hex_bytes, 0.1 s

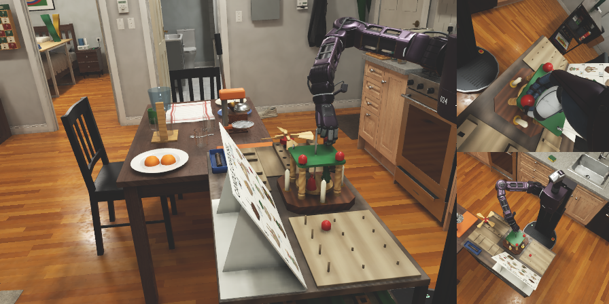R 291 450 1078, -3 96 27, 10 27 -96, 19, tips 12 23 104, 20 54 105, 5 54 105, -8 34 48, -18 33 43. Base. Camera 617, -2 40 91, 100 5 0

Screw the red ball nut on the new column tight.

8018007FA7F88B3A81F2F800800800800800800800800800800800800800800800800800800
